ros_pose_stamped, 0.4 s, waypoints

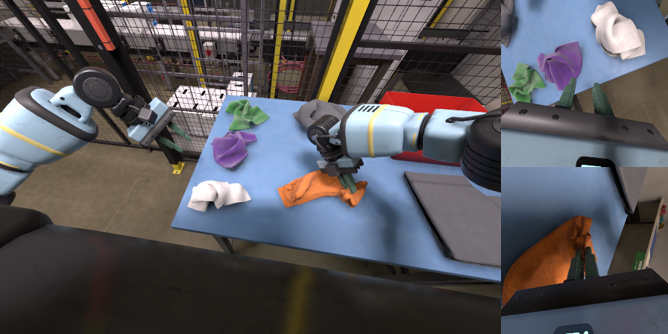R 480 -264 33, -46 -58 -67, -41 -53 74, 5. L 496 259 142, 16 -49 -86, -71 55 -44, 31. Base. Head 8 54. Camera 185 11 501, 57 9 -81, 15 -99 0
right_pose: {position: {x: 0.4797, y: -0.2640, z: 0.0331}, orientation: {x: 0.865, y: -0.294, z: -0.136, w: 0.383}}
right_gripper: {position: 0.0049}
left_pose: {position: {x: 0.4955, y: 0.2585, z: 0.1422}, orientation: {x: 0.394, y: -0.880, z: 0.264, w: 0.030}}
left_gripper: {position: 0.0308}
base: {forward: 0.0000, left: 0.0000, turn_left: 0.000}
head: {pan: 0.148, tilt: 0.951}

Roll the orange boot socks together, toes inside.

right_pose: {position: {x: 0.4835, y: -0.2583, z: 0.0296}, orientation: {x: 0.865, y: -0.294, z: -0.136, w: 0.383}}
right_gripper: {position: 0.0000}
left_pose: {position: {x: 0.4954, y: 0.2587, z: 0.1420}, orientation: {x: 0.394, y: -0.880, z: 0.264, w: 0.030}}
base: {forward: 0.0001, left: 0.0000, turn_left: 0.000}
head: {pan: 0.145, tilt: 0.951}
